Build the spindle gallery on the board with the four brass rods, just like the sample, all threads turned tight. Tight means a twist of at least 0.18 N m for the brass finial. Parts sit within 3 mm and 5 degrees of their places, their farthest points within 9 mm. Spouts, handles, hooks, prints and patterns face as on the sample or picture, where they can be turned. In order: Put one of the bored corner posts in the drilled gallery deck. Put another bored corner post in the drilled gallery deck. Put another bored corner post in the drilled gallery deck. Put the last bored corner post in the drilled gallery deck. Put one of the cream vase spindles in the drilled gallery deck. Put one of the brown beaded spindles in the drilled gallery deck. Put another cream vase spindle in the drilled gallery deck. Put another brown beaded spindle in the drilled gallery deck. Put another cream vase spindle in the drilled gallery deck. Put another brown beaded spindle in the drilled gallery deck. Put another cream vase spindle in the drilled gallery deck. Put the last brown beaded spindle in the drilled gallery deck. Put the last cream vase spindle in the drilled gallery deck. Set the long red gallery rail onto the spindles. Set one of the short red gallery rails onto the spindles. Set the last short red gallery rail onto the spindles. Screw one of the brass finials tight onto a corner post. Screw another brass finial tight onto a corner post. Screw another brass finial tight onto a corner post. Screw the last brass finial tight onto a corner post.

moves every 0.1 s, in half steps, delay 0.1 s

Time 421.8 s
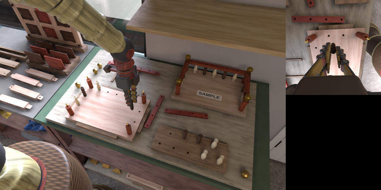C550 R480671385501600499463499407014e434521338

R426498575
R426498575
R425500573
R431498569
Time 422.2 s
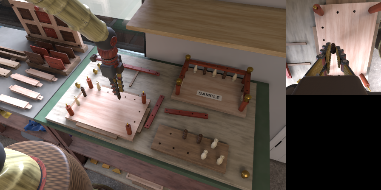C550 R464672401501600499463499407014e427522346

R439498559
R456496545
R472496527
R487498512
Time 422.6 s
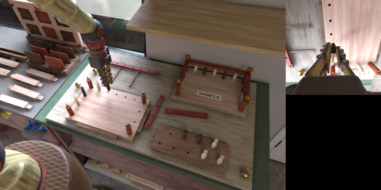C550 R449672416501600499463499407014e421524352

hold
R501496498502500501500
R501496498
R498498499
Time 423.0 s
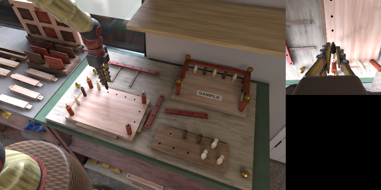C550 R448672418500600500463500407014e420524353

R498510499498500499500
R497520501497500501500
R497520501
R498514499
